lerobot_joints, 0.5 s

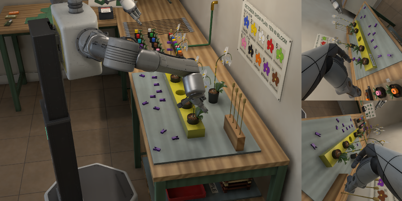R joints 56 114 -79 122 147 -30 -112, 462 -471 241, 50 -5 -86, 9 100 -1, 13, tips 16 30 122, 18 72 124, 7 47 81, -11 44 71. L joints -14 83 26 137 103 -58 -55, 465 385 330, 50 4 -87, -9 100 0, 55, tips 11 -2 134, 16 -100 135, 7 -47 80, -11 -44 71. Torso joints 812. Base. Camera -219 -1666 1163, 29 79 -54, 93 -36 -2
{"right_j1.pos": 56.4, "right_j2.pos": 114.2, "right_j3.pos": -78.6, "right_j4.pos": 122.1, "right_j5.pos": 147.3, "right_j6.pos": -29.6, "right_j7.pos": -111.8, "right_grip.pos": 12, "right_thumb_x.pos": 16.4, "right_thumb_y.pos": 30.3, "right_thumb_z.pos": 122.0, "right_index_x.pos": 17.7, "right_index_y.pos": 71.5, "right_index_z.pos": 123.7, "right_middle_x.pos": 7.0, "right_middle_y.pos": 46.6, "right_middle_z.pos": 80.7, "right_ring_x.pos": -10.9, "right_ring_y.pos": 43.6, "right_ring_z.pos": 71.1, "left_j1.pos": -13.5, "left_j2.pos": 82.7, "left_j3.pos": 26.5, "left_j4.pos": 137.5, "left_j5.pos": 103.2, "left_j6.pos": -58.3, "left_j7.pos": -54.6, "left_grip.pos": 53, "left_thumb_x.pos": 10.7, "left_thumb_y.pos": -2.4, "left_thumb_z.pos": 134.1, "left_index_x.pos": 15.9, "left_index_y.pos": -100.0, "left_index_z.pos": 135.4, "left_middle_x.pos": 6.7, "left_middle_y.pos": -47.4, "left_middle_z.pos": 80.2, "left_ring_x.pos": -10.8, "left_ring_y.pos": -43.8, "left_ring_z.pos": 71.4, "t1.pos": 812.4, "forward.pos": 0.0, "left.pos": 0.0, "turn_left.pos": 0.0}

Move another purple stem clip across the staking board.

{"right_j1.pos": 56.3, "right_j2.pos": 114.2, "right_j3.pos": -78.0, "right_j4.pos": 123.2, "right_j5.pos": 145.4, "right_j6.pos": -29.0, "right_j7.pos": -109.4, "right_grip.pos": 12, "right_thumb_x.pos": 16.1, "right_thumb_y.pos": 29.9, "right_thumb_z.pos": 122.1, "right_index_x.pos": 17.7, "right_index_y.pos": 72.3, "right_index_z.pos": 123.9, "right_middle_x.pos": 6.9, "right_middle_y.pos": 46.6, "right_middle_z.pos": 80.8, "right_ring_x.pos": -10.9, "right_ring_y.pos": 43.5, "right_ring_z.pos": 71.5, "left_j1.pos": -13.8, "left_j2.pos": 82.1, "left_j3.pos": 26.7, "left_j4.pos": 136.5, "left_j5.pos": 103.8, "left_j6.pos": -58.7, "left_j7.pos": -56.0, "left_grip.pos": 53, "left_thumb_x.pos": 10.8, "left_thumb_y.pos": -3.0, "left_thumb_z.pos": 134.1, "left_index_x.pos": 15.9, "left_index_y.pos": -100.0, "left_index_z.pos": 135.4, "left_middle_x.pos": 6.7, "left_middle_y.pos": -47.4, "left_middle_z.pos": 80.3, "left_ring_x.pos": -10.8, "left_ring_y.pos": -43.7, "left_ring_z.pos": 71.5, "t1.pos": 812.4, "forward.pos": 7.5, "left.pos": 55.6, "turn_left.pos": -3.1}
